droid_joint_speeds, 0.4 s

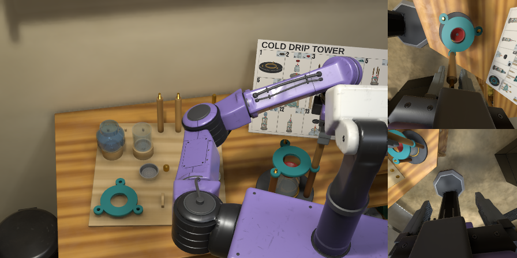R joints 146 42 68 122 101 104 -142, 342 -109 409, 0 0 -100, 0 -100 0, 94. L joints 80 18 114 88 -46 -142 -145, 507 31 290, 0 0 -100, 100 5 0, 32. Torso joints 813. Base. Camera -529 100 1377, 65 17 -74, 28 -96 2

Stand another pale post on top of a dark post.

[0.00, -0.01, 0.00, -0.01, 0.00, 0.00, 0.00, 0.00, 0.62, 0.11, -0.42, -0.18, 0.43, 0.21, 0.91, 0.66, 0.000, 0.000, 0.000, 0.000]
